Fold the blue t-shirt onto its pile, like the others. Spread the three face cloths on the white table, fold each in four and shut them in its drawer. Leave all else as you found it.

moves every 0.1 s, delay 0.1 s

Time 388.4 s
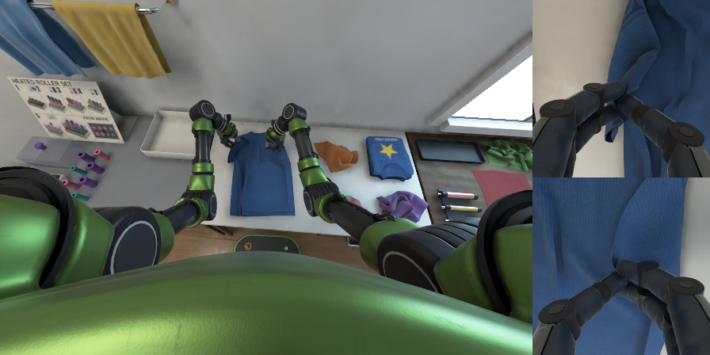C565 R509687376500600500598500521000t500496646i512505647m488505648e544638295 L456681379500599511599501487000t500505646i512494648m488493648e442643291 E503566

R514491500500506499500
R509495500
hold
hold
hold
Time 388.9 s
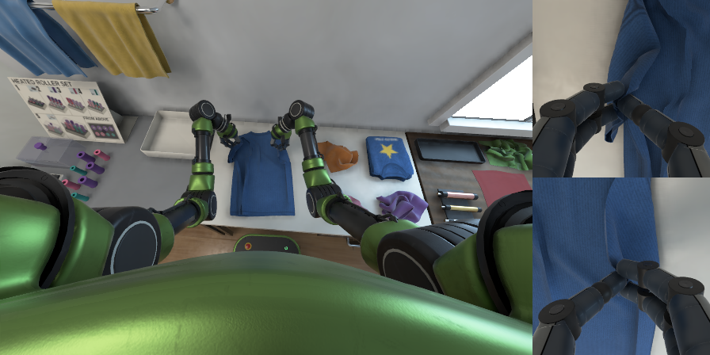C565 R515683376500600500599500514000t500496646i512505647m488505648e546639294 L456681379500599511599501487000t500505646i512494648m488493648e442643291 E503566

hold
hold
hold
hold
hold
hold
R500499499
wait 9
R503498499 L499499500
R506496500500501500500 L497499501499500501500
R511493501 L495498502499500503500
R516492502500502500500 L494498503498499505500
R521491503500502500500 L492498504498499506500
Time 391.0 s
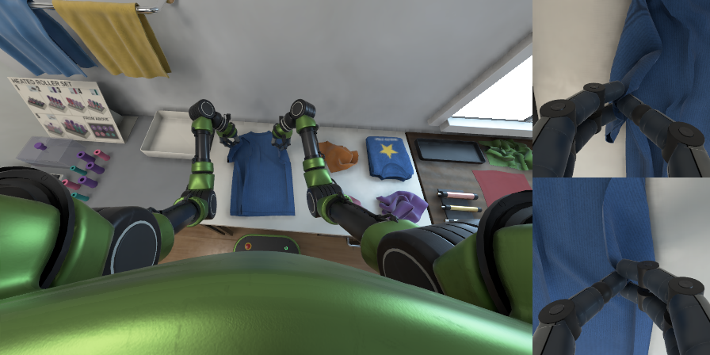C565 R516682377500600500599500513000t500496646i512505647m488505648e547639294 L455681380499600510599502487000t500505646i512494648m488493648e442643292 E503566

R524491504500503500500 L490498505497500507500
R526491504500503500500 L488498505497500508500
R527492503500503500500 L488498506497500508500
R527494503500503500500 L488499505497499508500
R526496503 L487499505498499508500
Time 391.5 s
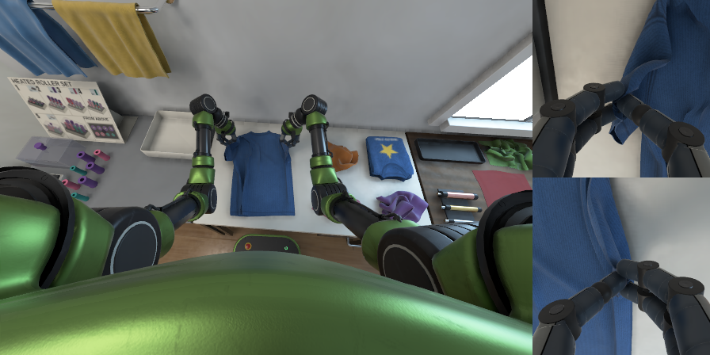C565 R527679379500600500600500509000t500496646i512505647m488505648e550638295 L450680382488599505598513487000t500505646i512494648m488493648e442641297 E503566

R526497503500503500500 L487499505498500509500
R526498503 L486499505497500508500
R526500503500502498500 L486500504498500507500
R526502502500501496500 L486501504499500507500
R525505502500500495500 L486504503500500506500
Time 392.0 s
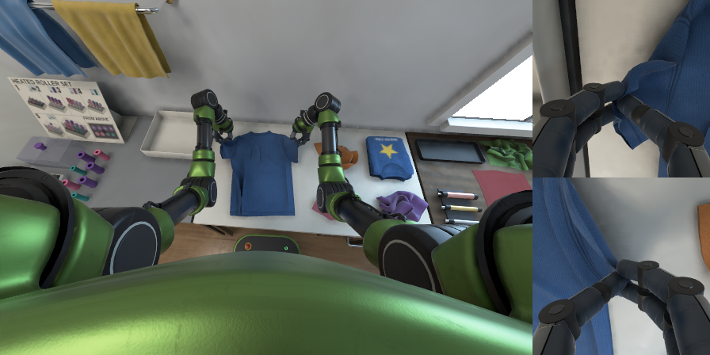C565 R539678380500600500600500505000t500496646i512505647m488505648e555638296 L443680385476597501596524487000t500505646i512494648m488493648e442638301 E503566

R525508502500500495500 L485506504501500506500
R525512502500500495500 L485510503501500506500
R525515501500500495500 L484512504501500506500
R524517501500500496500 L484513503500500506500
R523518501500500496500 L485513503500500505500
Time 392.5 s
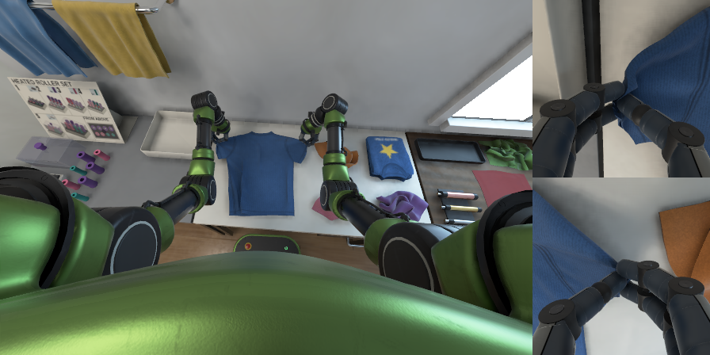C565 R551682382508600500600492505000t500496646i512505647m488505648e557637297 L436684387467594501593533487000t500505646i512494648m488493648e442637302 E503566

R519517501500500496500 L487513502501500505500
R516515500500500496500 L489511501501500504500
R512511499 L492509500501500503500
R509508499500500498500 L494505499500500502500
R505504499 L496503499
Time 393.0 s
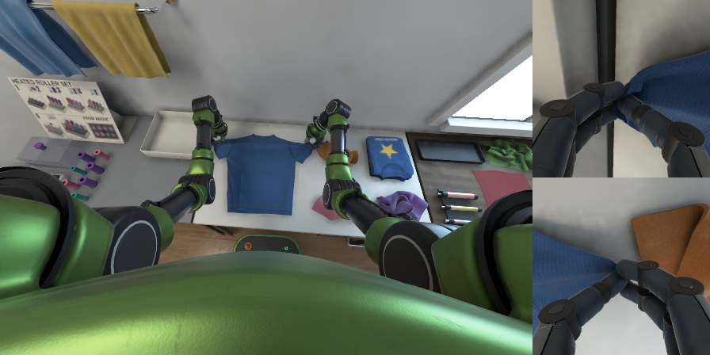C565 R559690382513599499599487505000t500496646i512505647m488505648e559637297 L430690388460592502591540488000t500505646i512494648m488493648e441637303 E503566

hold
hold
hold
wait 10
R500501498500500499500 L500501498
R500503496500500498500 L500503496
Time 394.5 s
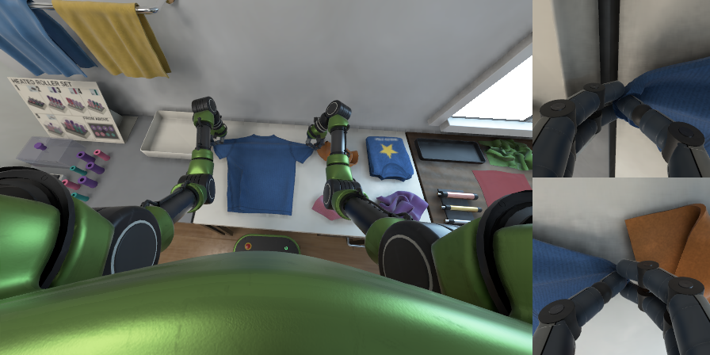C565 R560691382514599499599486505000t500496646i512505647m488505648e560637298 L429691388460591502591540487000t500505646i512494648m488493648e441637303 E503566

R499505493500500497500 L501505493
R499506491500500497500 L501506492
R499507491500500496500 L501507491
R499507491500500496500 L500508490
R499508491500500496500 L500509490
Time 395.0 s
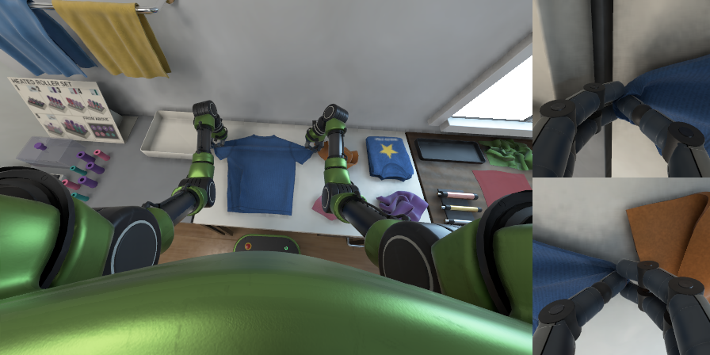C565 R560694380519598499598481505000t500496646i512505647m488505648e559638295 L430693385460591502591540487000t500505646i512494648m488493648e441638301 E503566

R498508491500500496500 L500508491
R498506492500500496500 L501506493
R499505493 L501505494
L500503496
hold
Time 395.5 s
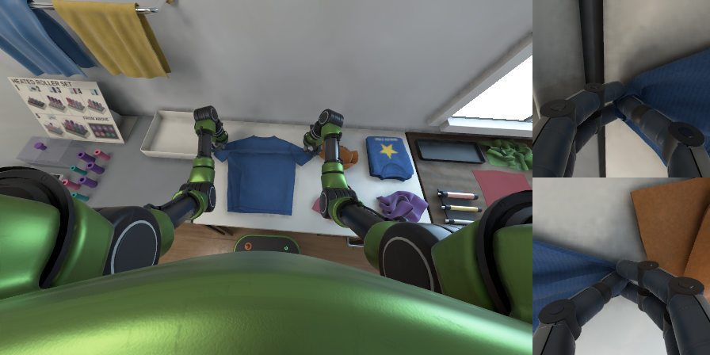C565 R559697376524597499597476505000t500496646i512505646m488505648e557640292 L430697382460591502591540487000t500505646i512494648m488493648e441640297 E503566

Rt500525484
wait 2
R500500499
Lt500473484
Rt500517489i500488493m500485491 Lt500481488i500515491m500515491
Rt500499497i500503498m500502497 Lt500500496i500499497m500500497
Rt500485500i500514500m500515500 Lt500514499i500488499m500488499
Rt500482501i500516501m500516500 Lt500518501i500485500m500486500
Rt500482501i500514501m500515500 Lt500518501i500486500m500487500
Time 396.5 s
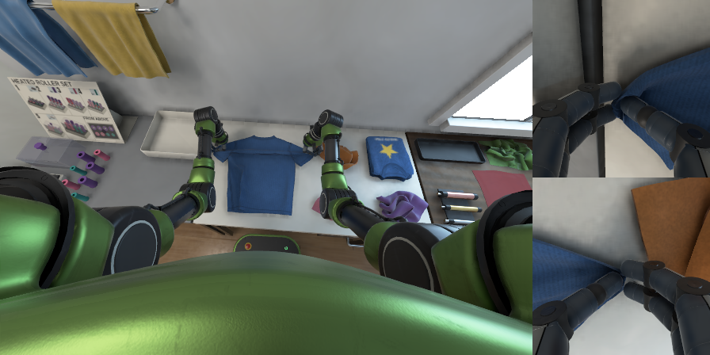C565 R559697376524597499597476505006t500489645i512512646m488512647e557640291 L430697382460591502591540487007t500512644i512489646m488487646e441640297 E503566

Rt500491501i500507501m500506500 Li500493500m500494500
Rt500494501m500502500 Lt500509501i500498500
Rt500496501i500500501 Lt500507502
Ri500499500 Lt500507502
Lm500501500
Lt500507503
hold
Rt500497501 Lt500508503
hold
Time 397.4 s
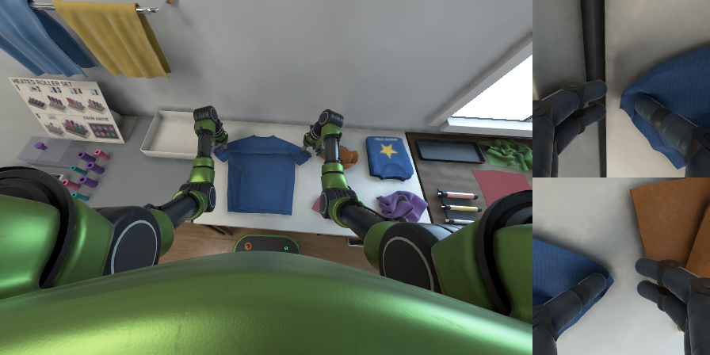C565 R559697377524597499597476505026t500477645i512521647m488521647e557640292 L430696383460591502591540487025t500521645i512479646m488479646e441640297 E503566

hold
R500498499 L501500499
R500496499 L501497499500500499500
R500492499500501501500t500498501 L500494499500499498500
R499488499 L500490498501499498500t500506502
R499484499501501502500t500502500 L500485498501498497500
R499482499501501502500 L501482498501498496500t500497499
